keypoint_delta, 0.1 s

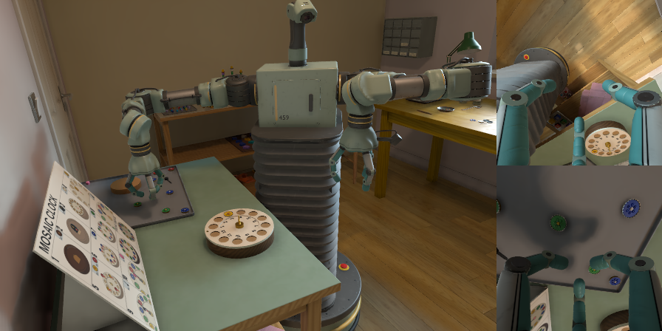R -352 514 1008, 1 100 0, 100 -1 -2, 35, tips 0 -26 132, 22 13 132, -22 13 132. L 267 421 861, 0 100 0, 24 0 -97, 80, tips 0 48 147, 42 -24 147, -41 -24 146. Base. Camera 1368, -2 39 92, 100 6 0

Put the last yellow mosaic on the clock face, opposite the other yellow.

R423501535506499511494499488t500501500i500500500m500499500 L500500500501500496499500505t500500500i500500500m500501500 B500500500
